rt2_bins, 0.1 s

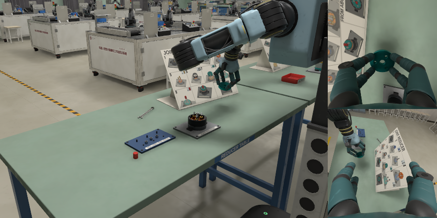R 418 -217 345, 30 76 -57, 95 -22 21, 112, tips 19 -66 131, 19 66 131, -19 66 131, -19 -66 131. L 348 26 134, 25 -19 -95, -97 -1 -26, 32, tips 19 24 130, 19 -24 130, -19 -25 130, -19 24 130. Base. Camera -385 1126 525, 67 -64 -37, -70 -72 -1

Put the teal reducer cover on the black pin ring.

0 128 128 128 128 128 128 0 128 128 128 128 128 128 128 128 128 128 128 128 128 127 128 128 128 128 216 128 128 128 128 128 128 128 128 128 128 128 128 128 129 128
